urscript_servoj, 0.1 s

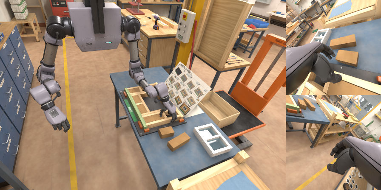R joints -11 24 127 35 -77 -14, 400 -291 161, 0 0 -100, 87 50 0, 29, tips 15 25 124, 22 69 126, 5 68 125, -11 40 66, -27 38 60. L joints 2 5 98 -12 -73 43, 479 340 89, -1 -13 -99, -77 -63 9, 64, tips 15 -7 124, 24 -86 126, 5 -86 125, -11 -40 66, -27 -38 59. Torso joints 615. Base. Camera 1070 -152 894, -69 34 -64, 38 92 8
servoj([-0.1921, 0.4225, 2.2146, 0.6093, -1.3423, -0.2408]) # right
rq_move(179) # right
set_thumb([0.015, 0.025, 0.124]) # right
set_index([0.022, 0.069, 0.126]) # right
set_middle([0.005, 0.068, 0.125]) # right
set_ring([-0.011, 0.040, 0.066]) # right
set_little([-0.027, 0.038, 0.060]) # right
servoj([0.0425, 0.0858, 1.7180, -0.2087, -1.2806, 0.7508]) # left
rq_move(85) # left
set_thumb([0.015, -0.007, 0.124]) # left
set_index([0.024, -0.086, 0.126]) # left
set_middle([0.005, -0.086, 0.125]) # left
set_ring([-0.011, -0.040, 0.066]) # left
set_little([-0.027, -0.038, 0.059]) # left
set_torso([0.615])
set_base([0.000, 0.000, 0.0000])

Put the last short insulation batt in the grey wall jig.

set_index([0.022, 0.069, 0.125]) # right
set_middle([0.005, 0.069, 0.125]) # right
set_ring([-0.012, 0.040, 0.065]) # right
set_little([-0.027, 0.038, 0.059]) # right
servoj([0.0496, 0.1029, 1.7124, -0.1358, -1.2137, 0.5936]) # left
set_middle([0.005, -0.087, 0.125]) # left
